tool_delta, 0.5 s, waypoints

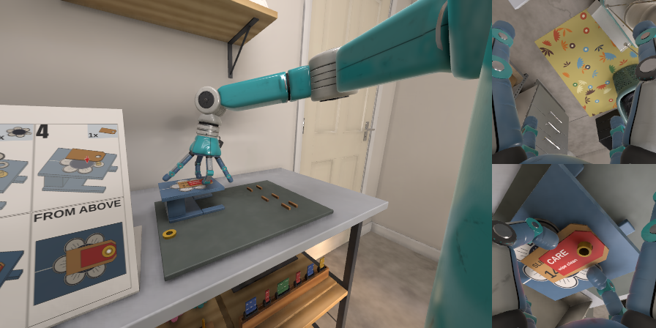R -125 155 457, -16 98 -8, 50 1 -87, 42, tips 0 -28 111, 90 0 114, 0 28 111, -91 0 113. L -379 -69 -111, 1 100 0, 70 -1 71, 126, tips 0 73 123, 73 0 123, 0 -73 123, -73 0 123. Base. Head -46 13. Camera 1058, 0 22 97, 100 0 0

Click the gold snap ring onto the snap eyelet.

R494499468500500500499i507500494m500500500r494500495 L500500500 B500500500
